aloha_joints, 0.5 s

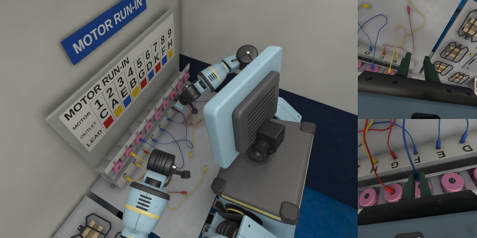R joints -38 136 53 115 72 -56 75, 552 -228 1002, 50 0 -87, -1 100 0, 12. L joints 136 50 -83 127 -67 101 -93, 363 204 1143, 9 2 -100, -15 99 0, 30. Torso joints 444. Base. Camera 186 370 1910, 28 -49 -83, -87 -49 -1
[2.378, 0.881, -1.442, 2.213, -1.177, 1.761, -1.615, 0.27, -0.662, 2.371, 0.922, 2.002, 1.263, -0.986, 1.316, 0.11, 0.444, 0.000, 0.000, 0.000]

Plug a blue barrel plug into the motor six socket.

[2.374, 0.882, -1.444, 2.214, -1.180, 1.758, -1.616, 0.27, -0.685, 2.395, 0.934, 1.943, 1.279, -0.972, 1.284, 0.00, 0.445, 0.000, 0.000, 0.000]
